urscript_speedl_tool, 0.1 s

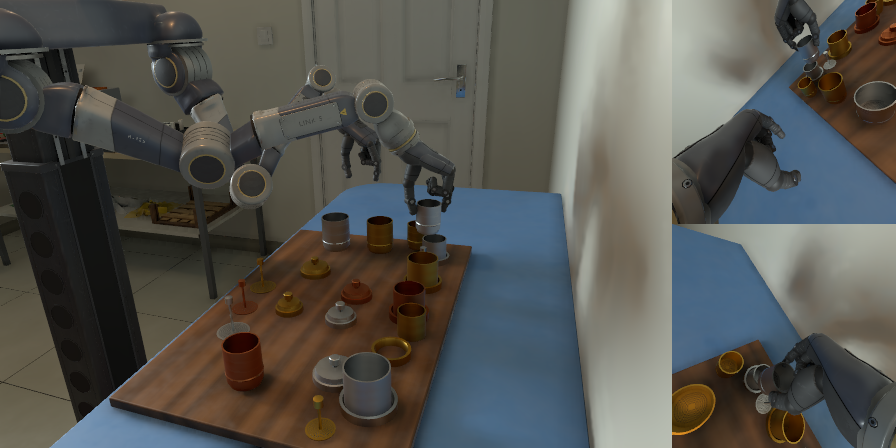R 164 325 910, -1 100 0, 99 1 16, 28, tips 15 15 124, 15 73 125, 6 44 68, -10 41 61, -21 40 55. L 46 325 1161, 0 100 0, -86 0 51, 37, tips 15 -11 125, 15 -83 125, 6 -43 74, -10 -40 66, -22 -39 60. Base. Camera 458, -2 36 93, 100 5 0

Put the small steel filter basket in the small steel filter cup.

speedl(in_tool([0.025, 0.029, 0.037, 0.00, 0.00, 0.00]), a=5) # right
rq_move(220) # right
set_thumb([0.000, 0.000, 0.000]) # right
set_index([0.000, 0.000, 0.000]) # right
set_middle([0.000, 0.000, 0.000]) # right
set_ring([0.000, 0.000, 0.000]) # right
set_little([0.000, 0.000, 0.000]) # right
speedl(in_tool([0.000, 0.000, 0.000, 0.00, 0.00, 0.00]), a=5) # left
rq_move(156) # left
set_thumb([0.000, 0.000, 0.000]) # left
set_index([0.000, 0.000, 0.000]) # left
set_middle([0.000, 0.000, 0.000]) # left
set_ring([0.000, 0.000, 0.000]) # left
set_little([0.000, 0.000, 0.000]) # left
set_base([0.000, 0.000, 0.00])
